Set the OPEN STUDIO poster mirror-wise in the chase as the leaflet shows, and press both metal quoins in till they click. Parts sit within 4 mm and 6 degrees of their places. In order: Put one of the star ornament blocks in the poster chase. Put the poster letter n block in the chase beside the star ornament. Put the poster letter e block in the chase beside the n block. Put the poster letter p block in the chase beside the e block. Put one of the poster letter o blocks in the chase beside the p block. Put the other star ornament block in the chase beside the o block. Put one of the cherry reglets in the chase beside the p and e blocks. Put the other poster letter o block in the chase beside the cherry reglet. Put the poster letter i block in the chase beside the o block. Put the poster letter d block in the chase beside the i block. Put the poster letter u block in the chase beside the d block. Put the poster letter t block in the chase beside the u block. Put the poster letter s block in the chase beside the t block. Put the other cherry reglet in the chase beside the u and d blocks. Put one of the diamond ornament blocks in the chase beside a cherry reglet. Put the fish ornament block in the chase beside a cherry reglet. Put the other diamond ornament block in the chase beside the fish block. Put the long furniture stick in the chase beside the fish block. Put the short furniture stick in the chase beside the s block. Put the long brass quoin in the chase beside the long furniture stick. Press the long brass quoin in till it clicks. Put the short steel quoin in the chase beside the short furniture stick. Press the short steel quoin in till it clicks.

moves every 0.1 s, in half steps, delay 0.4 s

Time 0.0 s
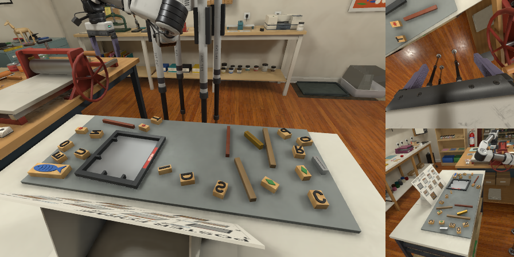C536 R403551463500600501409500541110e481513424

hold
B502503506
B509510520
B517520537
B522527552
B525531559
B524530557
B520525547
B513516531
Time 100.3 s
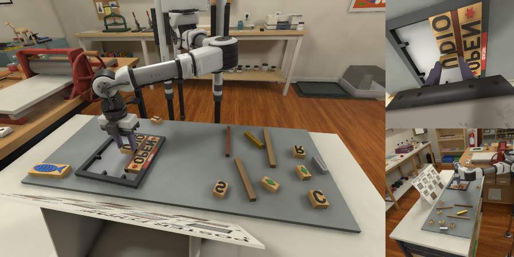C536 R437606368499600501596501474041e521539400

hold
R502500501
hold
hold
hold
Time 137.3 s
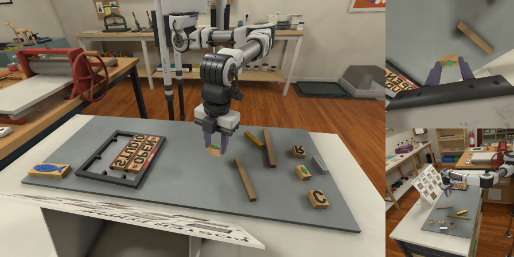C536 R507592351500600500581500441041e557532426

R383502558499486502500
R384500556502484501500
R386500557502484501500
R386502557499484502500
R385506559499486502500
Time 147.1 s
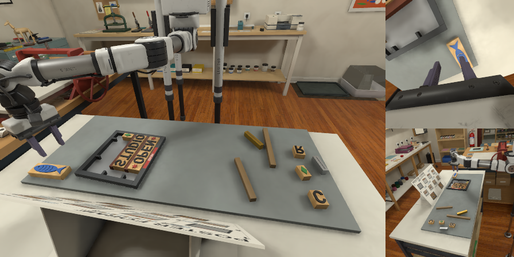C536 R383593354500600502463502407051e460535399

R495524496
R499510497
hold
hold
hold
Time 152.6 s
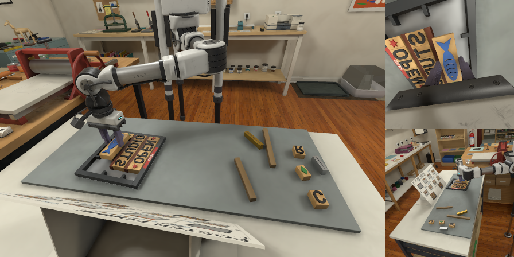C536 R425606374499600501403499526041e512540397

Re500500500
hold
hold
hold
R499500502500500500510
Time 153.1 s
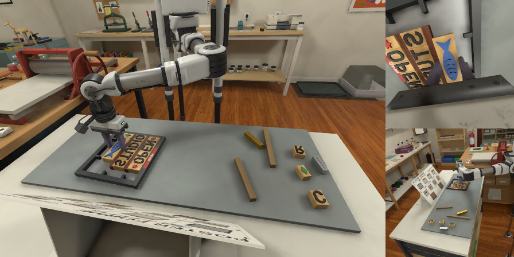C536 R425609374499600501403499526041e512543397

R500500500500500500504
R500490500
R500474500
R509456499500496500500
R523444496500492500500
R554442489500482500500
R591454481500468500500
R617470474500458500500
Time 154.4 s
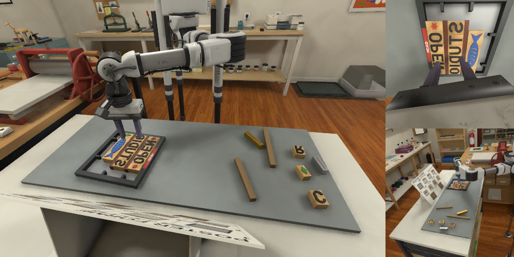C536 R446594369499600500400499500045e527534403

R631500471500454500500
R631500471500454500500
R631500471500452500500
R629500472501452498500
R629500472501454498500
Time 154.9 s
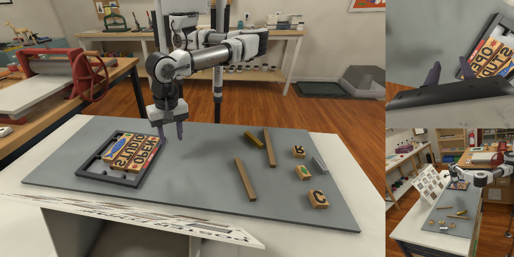C536 R484594361499600500411499454045e552534421

R629500470500454500500
R631500471500454500500
R630500473501454498500
R629498472499454497500
R629498470498452499500
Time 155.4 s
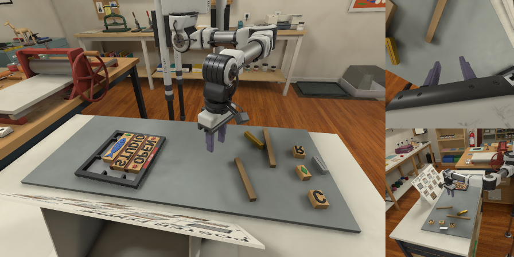C536 R515594354498600501435499424045e561534430

R629502470498452499500
R629508472501454498500
R615520474501460498500
R592536478498466499500
R564542484498476499500
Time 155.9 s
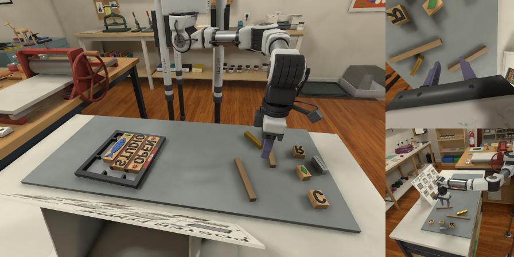C536 R549594346498600500474500404045e564534435

R540538490499486497500
R517528494499494497500
R508516497
hold
R500500500500500500500
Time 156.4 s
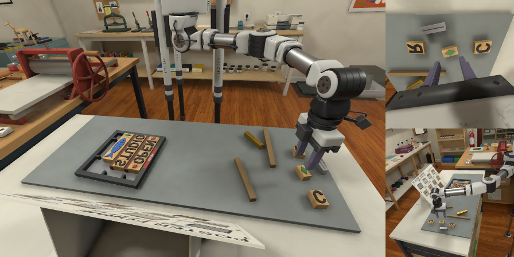C536 R574601341498600500505500400045e561538430

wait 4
R500510500500500500506
R500520500
R500526500
R500526500
R500522500
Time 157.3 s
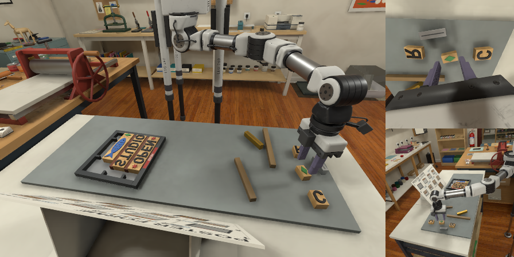C536 R576604340499600500506500400045e560540429

R500514500
R500506500
R500502500
hold
hold
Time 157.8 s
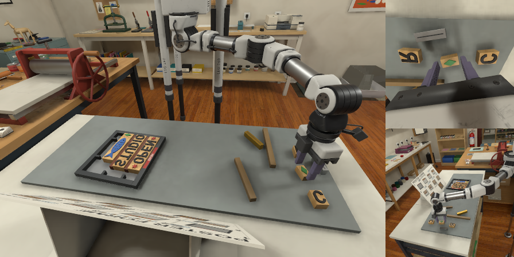C536 R576611340499600500506500400051e560543429

R500500500500500500482
hold
hold
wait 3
R500498500
R500496500
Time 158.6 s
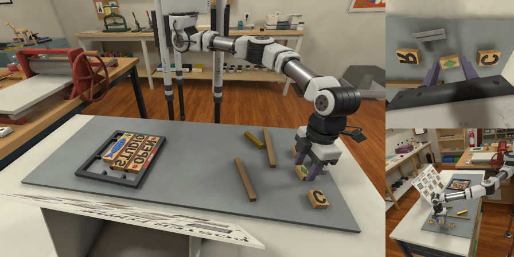C536 R576611340499600500506500400044e560544429

R500486500500500500490
R500474500
R496456500
R489440500500502500500
R464436503502512501500
R426442508502526501500
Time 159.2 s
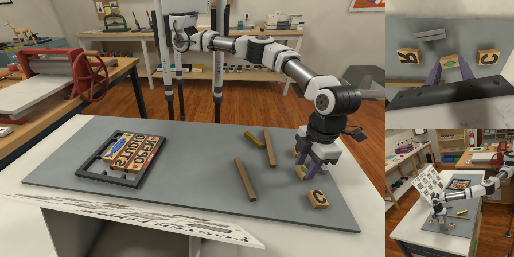C536 R576610340499600500506500400041e560543429

R393458510500538500500e511482515
R378478511500542500500
R375494512502542501500
R373500511502544501500
R372502511501544503500
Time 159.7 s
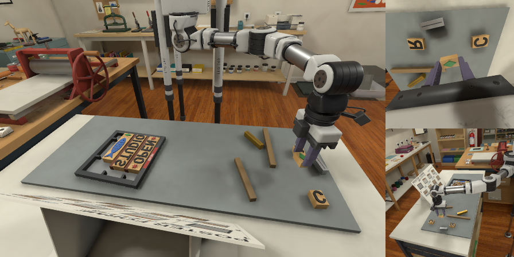C536 R568596341499600500497500400041e561535431

R373502511501544503500
R373502513500544500500
R373500513500544500500
R373500511502544501500
R375500512502544501500
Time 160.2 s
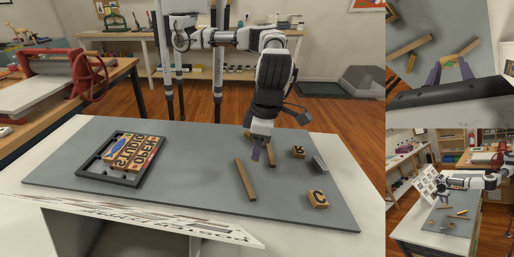C536 R532593345499600500455500411041e560534429

R373502511499544502500
R373500511499544502500
R373500511500544500500
R373500511500544500500
R373500513499544502500
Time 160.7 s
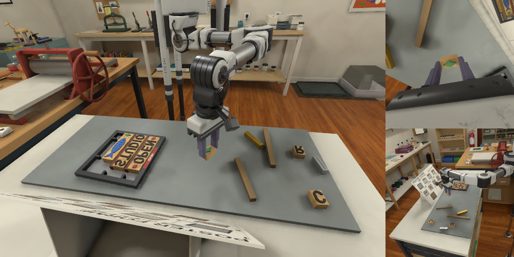C536 R502593348500600501426500433041e553533421

R375500514499542502500e426512452
R375500512500542500500e417510453
R373500511500544500500
R373502511499544502500
R375508512499544502500
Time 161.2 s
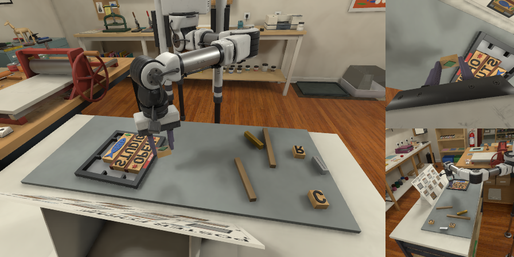C536 R468593351499600501405500468041e538533409

R387522510500540500500
R407534509500532500500
R436538505499522502500
R463534503499512502500
R482524502499506502500
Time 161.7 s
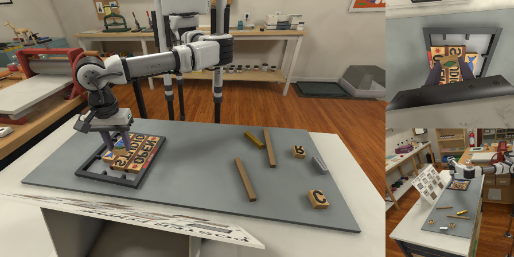C536 R435593354499600501400499507041e514535398

R491514501
R497506501
hold
hold
hold
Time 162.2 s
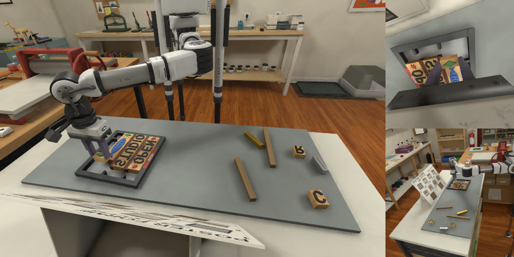C536 R420602356499600501403499525041e501539395

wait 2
R502510501
R504520500
R504528500
R504528501
R503522503
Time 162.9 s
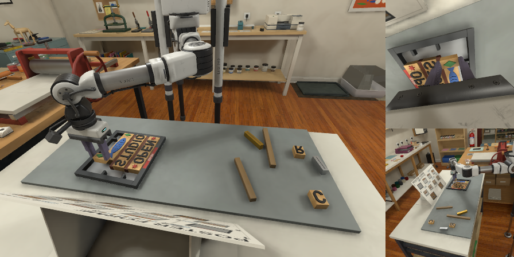C536 R420603356499600501403499526041e501540395

R501512503
R501506503
R501502503
hold
hold
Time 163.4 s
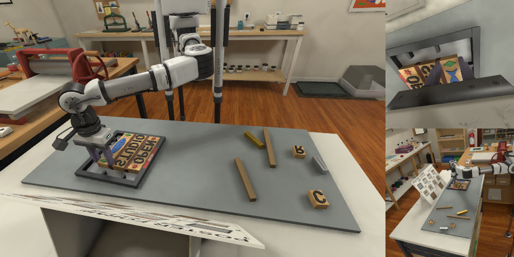C536 R420609356499600501403498525041e502543395

R500500500500500500510
R500500500501500498504
hold
R500500500500500500500
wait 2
R500496500
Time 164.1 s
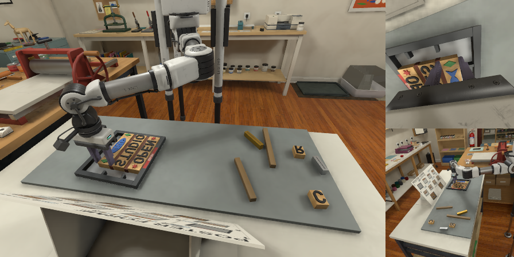C536 R421610357499600502403499525041e502543395

R500484500
R502468501500498500500
R513450501500492500500
R532440500500478500500
R570444497500454500500
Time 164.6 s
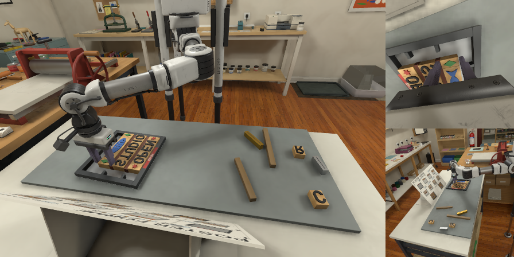C536 R421609357499600501403499525045e502542395

R605458495500430500500
R624476494500416500500
R630492496500414500500
R630500496503412499500e597504544
R630500496503412499500e589502547
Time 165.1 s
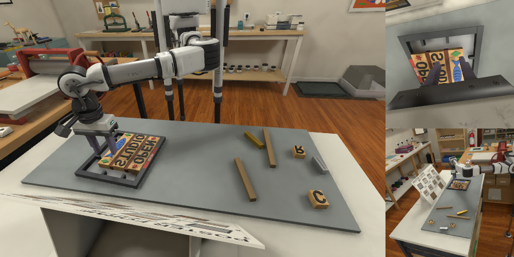C536 R431596356499600501400499502045e514535398

R631500495500412500500
R632500497500412500500
R632500497500412500500
R630500496501414498500
R631500495501414498500
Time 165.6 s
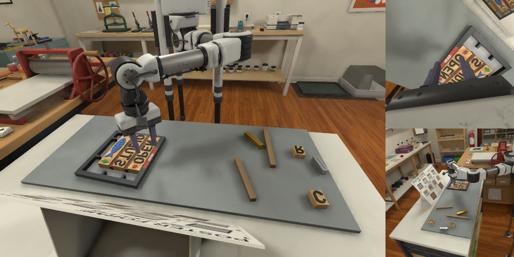C536 R461594355499600501424500435045e535534407

R630500496500412500500
R630500496500412500500
R630500496500412500500
R631500495500412500500
R630502496501412498500
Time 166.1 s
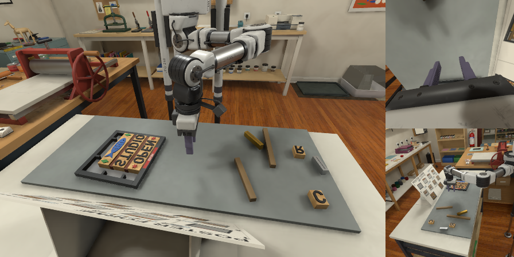C536 R496594354499600500494500400045e554532423

R630506496501414498500e523508535
R624514496500416500500
R607528496498428499500
R582538497499446497500
R552538499501466498500
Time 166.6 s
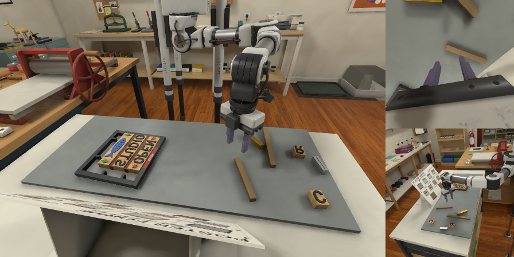C536 R534594353499600501574501433045e566532438

R530532499500480500500
R513520499
R504508500498498499500
hold
hold
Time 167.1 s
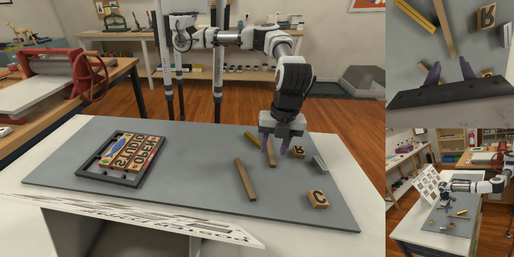C536 R555601352499600501597501477045e568536441

R500500500
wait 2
R500512500500500500481
R500524500
R500534500
R500536500
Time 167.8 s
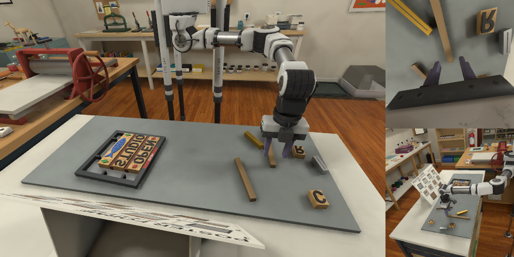C536 R557604352499600500598501481045e568537441

R500530500
R500520500
R500510500
hold
hold
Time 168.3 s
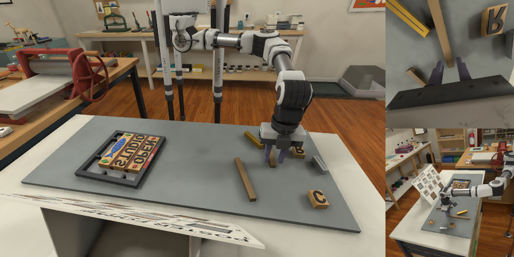C536 R557611352499600500598501481026e568540441

R500500500502498501483
hold
R500500500500500500500
hold
hold
hold
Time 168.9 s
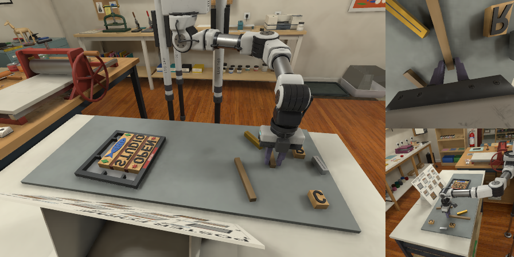C536 R557613352499600500598501481026e568542441

hold
R500498500
R500492500
R500478500
R500464500
R494446500
R481432499
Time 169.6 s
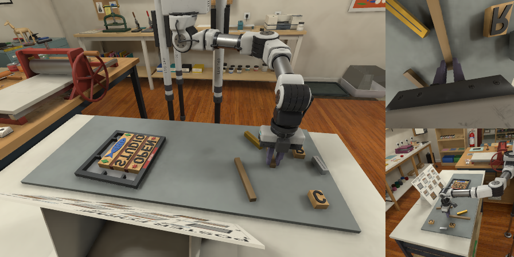C536 R557613352499600500598501481016e568542441

R446430501
R408438499500502500500
R382460500
R372482498502502501500
R370496499502502501500
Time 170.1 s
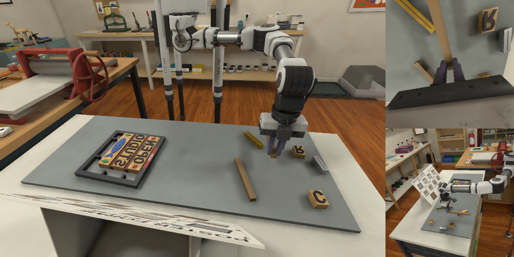C536 R554600352499600500598501481016e568536441

R370500499
R370500499500502500500
R368500498
R368502498500502500500
R370500499
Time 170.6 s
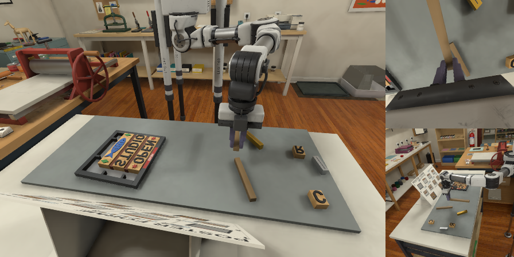C536 R523593352499600501598501480016e563530434

R370500499499502502500e439508442
R370500499
R370500499500502500500
R370498499500502500500
R370500499500502500500
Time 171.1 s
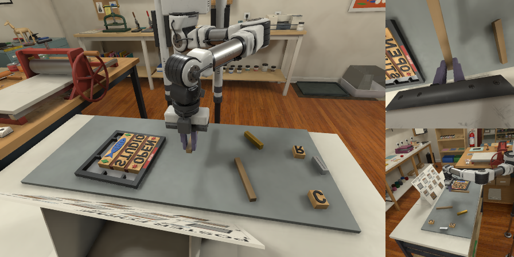C536 R485593352500600501598501478016e547529416

R370500499499502502500
R369500501499502502500
R369500501499502502500
R370508499500502500500
R376520499500502500500
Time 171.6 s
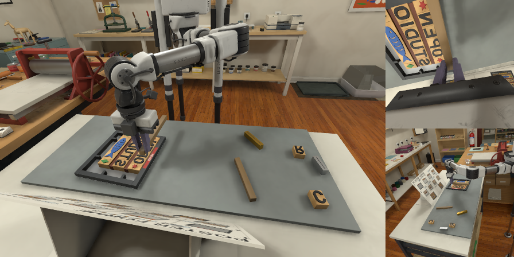C536 R450593352500600501597501476016e524529402

R399538500
R425548499499502502500
R453544499
R475536499
R490522498
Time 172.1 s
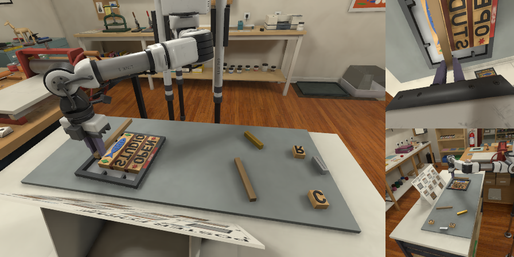C536 R418597352500600502597500475016e496532395

hold
R500502500
hold
hold
hold
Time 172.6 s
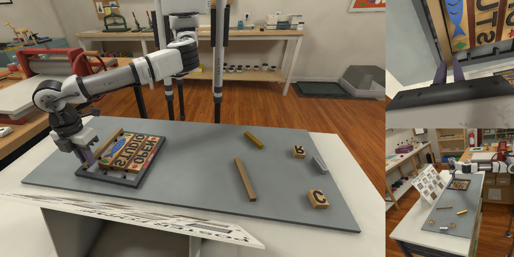C536 R411605352499600502597501474016e490537394

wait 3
R501504498496500499500
R501510496496500500500
R501514498
R503512499
R501508503498500499500
R500504504
R500502504
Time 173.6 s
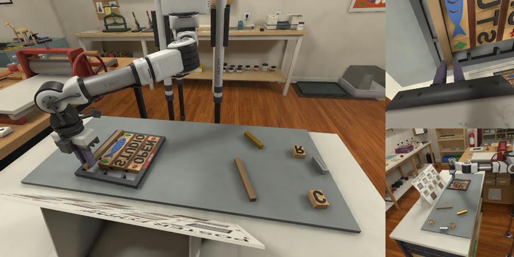C536 R411606351499600500597501474016e490537394

R500504500503500499500
R500512500504500500500
R500518500504502500500
R500518500
R498514499
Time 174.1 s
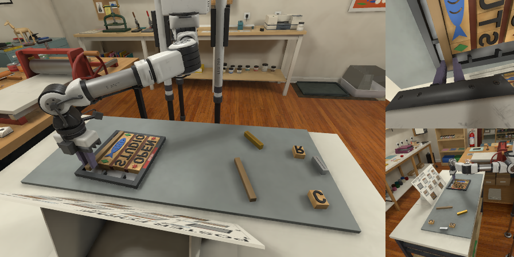C536 R411608352499600499597500475016e491538394

hold
hold
hold
R500500500500500500510
R500500500500500500505
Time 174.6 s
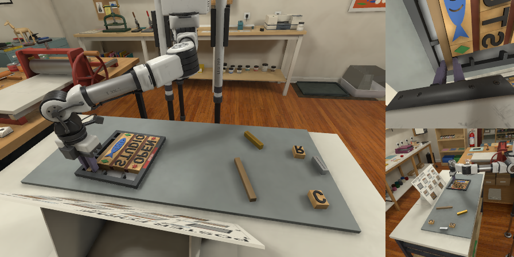C536 R411612352500600501596501474016e490540394

hold
hold
hold
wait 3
R500492500
R500476500
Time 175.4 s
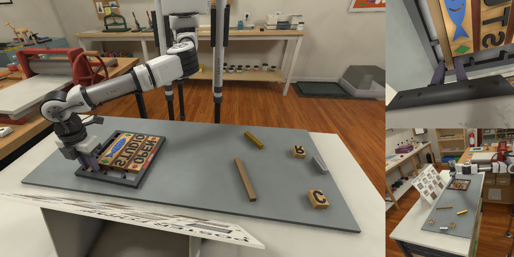C536 R411612352500600501596501474021e489540394

R502456501
R508440501500498500500
R535434498500496500500
R576438497500494500500
R609456495500490500500
R626478495502490501500e608488520
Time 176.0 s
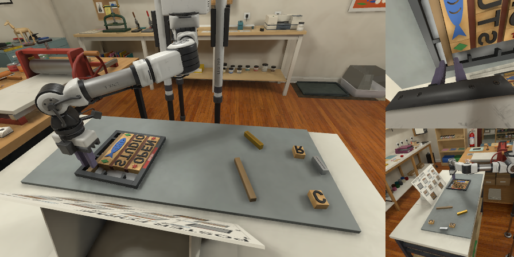C536 R411606352500600501597501474021e490538394

R629492494503490499500e604500525
R631500493501490498500
R629502494500488500500
R631502495500488500500
R631500495501490498500
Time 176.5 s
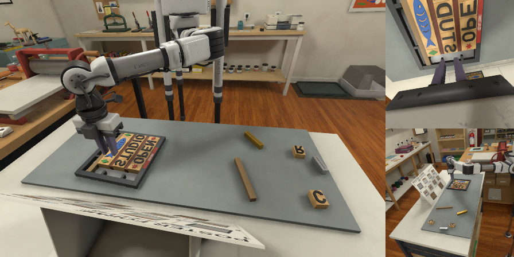C536 R436594350499600501598501481021e509530397

R631500495501490498500
R629500494502488501500
R629500494502488501500
R629500494501490498500
R631500495501490498500
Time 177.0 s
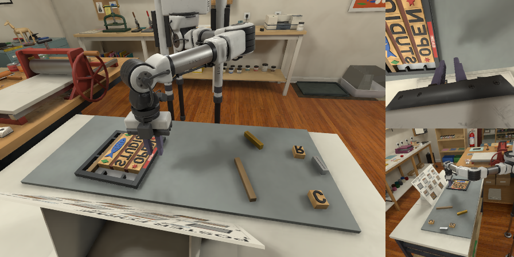C536 R470594349499600500600501491021e535530408

R631504495500488500500
R629510494500488500500
R615520495500490500500
R596534496501492498500
R568540496
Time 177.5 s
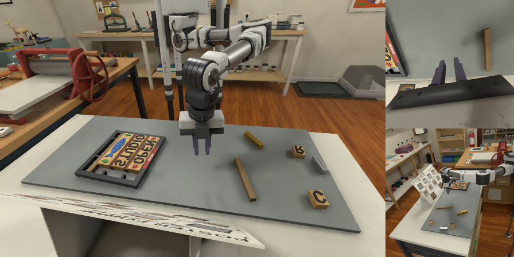C536 R504594347499600501600501501021e552529421

R539536498500498500500
R520526499500498500500
R509514499
R503504499
hold
